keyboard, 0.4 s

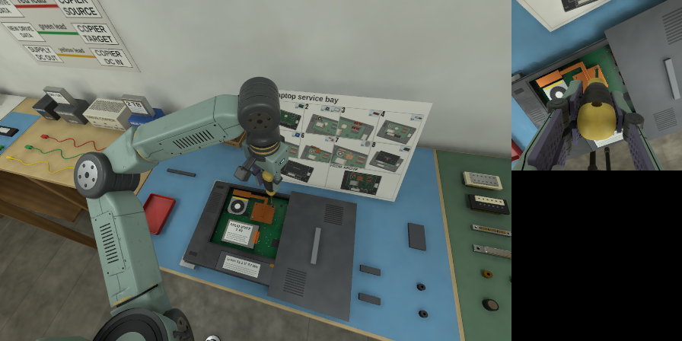R -25 502 298, 0 100 1, 76 1 -65, 31. Base. Camera 1562, -10 83 55, 99 12 0

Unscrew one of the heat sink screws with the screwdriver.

> a2 q46 x31
